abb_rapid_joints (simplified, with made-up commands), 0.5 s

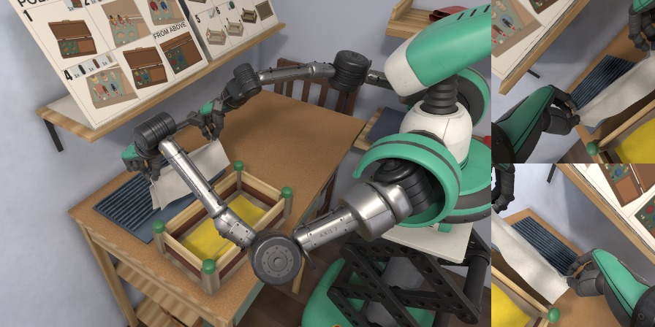R joints 112 -20 -84 49 63 -84 65, 565 218 1020, 0 -1 -100, 100 6 0, 0, tips 17 46 122, 23 60 124, 3 45 122, -10 43 56, -22 42 51. L joints 63 56 -13 84 65 -93 -7, 578 435 1022, -1 0 -100, -98 22 1, 0, tips 17 -43 123, 23 -57 124, 4 -52 125, -10 -42 56, -22 -41 51. Torso joints 194. Base. Camera 35 800 1585, 44 -62 -65, -81 -58 0
T_ROB_R: MoveAbsJ [112.3,-19.5,-84.2,49.3,63.2,-83.6,65.4], v10, fine, tool0;
T_ROB_R: g_MoveTo 0.0;
T_ROB_R: Set_thumb [17.1,46.3,122.4];
T_ROB_R: Set_index [22.6,59.8,124.1];
T_ROB_R: Set_middle [3.2,44.7,122.0];
T_ROB_R: Set_ring [-10.0,43.2,56.0];
T_ROB_R: Set_little [-21.9,41.5,50.9];
T_ROB_L: MoveAbsJ [63.1,56.1,-12.9,84.2,64.5,-92.5,-7.4], v10, fine, tool0;
T_ROB_L: g_MoveTo 0.0;
T_ROB_L: Set_thumb [16.9,-42.6,123.0];
T_ROB_L: Set_index [23.3,-57.0,123.7];
T_ROB_L: Set_middle [4.3,-51.7,124.6];
T_ROB_L: Set_ring [-9.8,-42.5,55.9];
T_ROB_L: Set_little [-21.7,-41.5,51.2];
Set_torso [193.9];
Set_base [0.0,0.0,0.0];

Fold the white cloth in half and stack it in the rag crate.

T_ROB_R: MoveAbsJ [110.3,-19.2,-89.3,51.1,64.1,-80.0,68.9], v80, fine, tool0;
T_ROB_R: Set_thumb [17.8,63.1,113.7];
T_ROB_R: Set_index [21.7,52.9,121.9];
T_ROB_R: Set_middle [5.6,39.9,118.7];
T_ROB_R: Set_ring [-10.2,43.5,55.8];
T_ROB_R: Set_little [-21.5,41.5,50.9];
T_ROB_L: MoveAbsJ [55.5,57.2,-10.7,86.0,65.0,-87.6,-8.1], v80, fine, tool0;
T_ROB_L: Set_thumb [18.1,-61.1,114.3];
T_ROB_L: Set_index [21.6,-50.9,122.0];
T_ROB_L: Set_middle [5.2,-41.9,119.4];
T_ROB_L: Set_ring [-9.9,-42.3,55.8];
T_ROB_L: Set_little [-21.3,-41.5,51.2];
Set_base [-0.1,0.0,0.0];
